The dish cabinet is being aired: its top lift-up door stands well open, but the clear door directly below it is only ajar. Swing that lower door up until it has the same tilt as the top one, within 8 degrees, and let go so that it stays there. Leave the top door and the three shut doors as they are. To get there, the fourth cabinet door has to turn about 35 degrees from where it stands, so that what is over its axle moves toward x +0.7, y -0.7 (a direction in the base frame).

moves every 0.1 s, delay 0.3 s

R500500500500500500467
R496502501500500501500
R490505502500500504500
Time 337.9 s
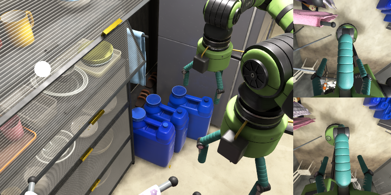C545 R541632394500600500473500596102e587588445 L539609318500600500473500596102e577563260

R479513504500501508500
R468520506500501513500
R457528509501501516500
R449534511501501518500
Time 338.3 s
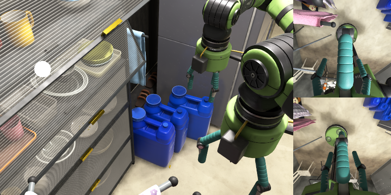C545 R539634394496600500473499596069e586589446 L539609318500600500473500596102e577563260

R445539513501501519500
R444541514501501519500e495545500 Le500500500
R446541514501501519500e497535499
R448540514501501519500e500519499 Le500502501
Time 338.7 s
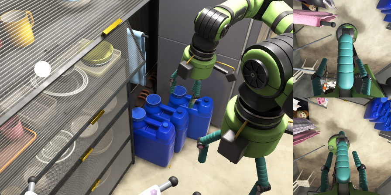C545 R524644398478598501475493597069e584600446 L539609318500600500473500596102e577563260

R449540514501501519500e498525497
R448540514501501519500
R447542514500501519500
R446543516500501520500
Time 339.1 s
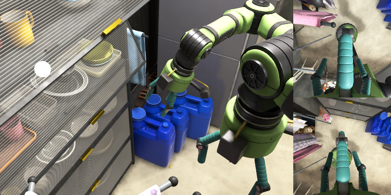C545 R506658403459591503479488597069e583610446 L539609318500600500473500596102e578563261

R446543517501501520500
R447542518501501520500
R448540519501501520500
R448539520501502520500
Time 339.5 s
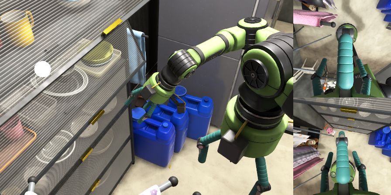C545 R489671408441580503483483597069e582625443 L539609318500600500473500596102e577563260

R450537520501502519500
R454532519501501518500
R461526517501501515500
R469521515501500511500
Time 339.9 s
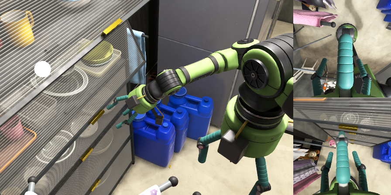C545 R472685414425566505489479597069e580640435 L539609318500600500473500596102e577563260

R477515512501501507500e486508485
R484509509e487502490
R489505506
R494502503500500501500
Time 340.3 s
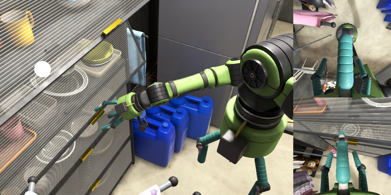C545 R460693420417555506492477597069e576647427 L539609318500600500473500596102e577563260

hold
hold
hold
R500500501500500500460
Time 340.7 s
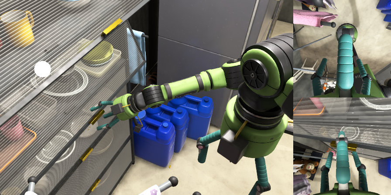C545 R458694421416553507493477597069e573647426 L539609318500600500473500596102e577563260

R500500501500500500460
R500500500500500500460
R500500500500500500460
R500500500500500500475
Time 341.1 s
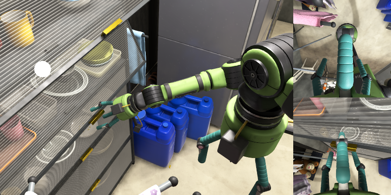C545 R458694421416553507493477597045e573647426 L539609318500600500473500596102e577563260

hold
hold
R503497499499500498500
R507494497497500496500
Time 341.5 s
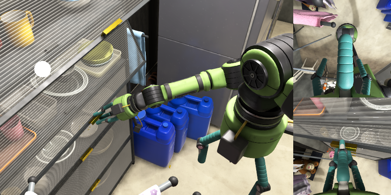C545 R458694421416553506493476597022e573647426 L539609318500600500473500596102e577563260

R515488492495500492500e503481517
R523481488493500488500e504470524
R529474484491500485500e504463527
R533467483490500483500
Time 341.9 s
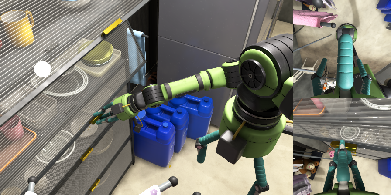C545 R459693420417556506492478597021e574646428 L538609318500600500473500596102e577563260

R533463483489500482500
R532461484489500482500
R529458485489500482500
R528457486490500482500
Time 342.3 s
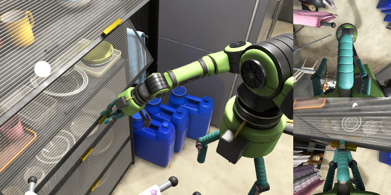C545 R467686416427568500489488599021e575637434 L539609318500600500473500596102e577563260

R524458488490500483500
R520461490491500485500
R515468493493500489500
R511476496495500492500
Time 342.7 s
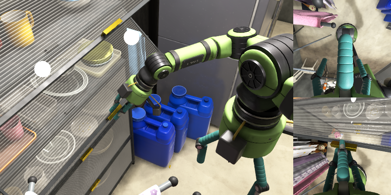C545 R477673410445583490488504599021e575625439 L539609318500600500473500596102e577563260

R506485498
hold
hold
hold
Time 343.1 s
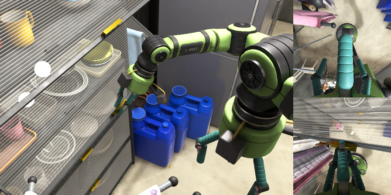C545 R481665408455588485489512599021e573623439 L538609318500600500473500596102e577563260

hold
R502496500
hold
R502496500500500500500
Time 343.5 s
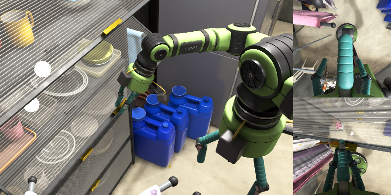C545 R481665408455588484489512599021e573623439 L539609318500600500473500596102e577563260

hold
hold
hold
hold
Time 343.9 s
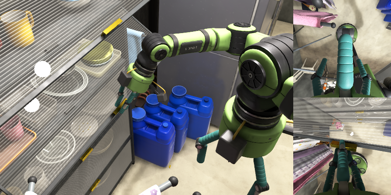C545 R481665408455588485489512599021e573623439 L539609318500600500473500596102e577563260

hold
R501499500500500500540
R501500500500500500540
R500500501500500500540
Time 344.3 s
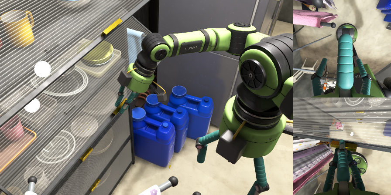C545 R481665408455588485489512599021e573623439 L539609318500600500473500596102e577563260

R501503501500500499535
hold
hold
R500501499
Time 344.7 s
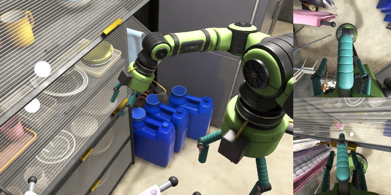C545 R481664408454588485489512599068e573623439 L539609318500600500473500596102e577563260

R502497498
R505492497
R511483494
R517475491
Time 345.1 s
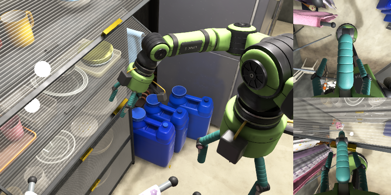C545 R481665408455588484490512599069e573623439 L539609318500600500473500596102e577563260

R527470486
R535471481
R539476479
R537483479
